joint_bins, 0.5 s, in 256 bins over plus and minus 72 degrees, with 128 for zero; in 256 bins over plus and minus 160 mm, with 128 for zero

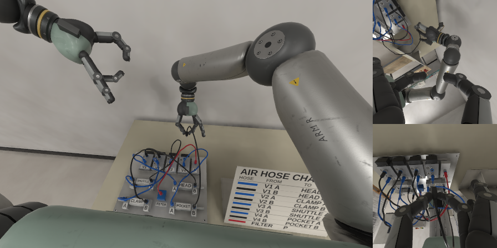R joints 114 -14 -137 65 -59 70 -107, 489 43 1080, -48 -3 -88, 5 -100 0, 7, tips 0 -13 145, 23 79 145, 0 11 146, -23 78 145. L joints 116 75 -73 114 -69 45 -49, 462 212 1392, 21 -76 -61, 82 -20 54, 30, tips 0 25 129, 23 -102 129, 0 -23 130, -23 -101 130. Torso joints 830. Base. Head 6 49. Camera 133 10 1553, 65 6 -76, 10 -99 0

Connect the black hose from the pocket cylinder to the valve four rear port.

126 128 127 128 129 126 128 0 128 128 128 128 128 128 128 128 128 128 128 128 128 128 128 128 128 128 128 61 128 128 128 128 128 128 128 128 128 128 128 128 128 128 128 128 128 128
